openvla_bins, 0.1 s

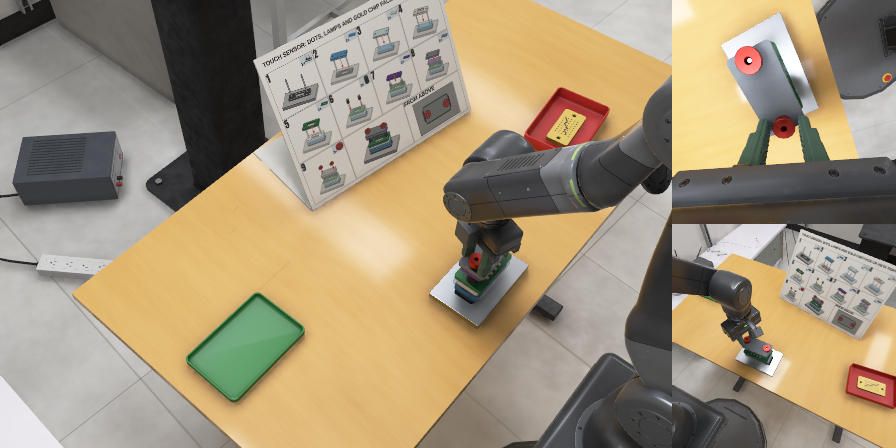R 224 55 1166, 0 60 80, 49 69 -53, 32. Base. Camera 1863, 0 -60 -80

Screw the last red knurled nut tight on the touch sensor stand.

128 128 128 128 101 92 74 128 128 128
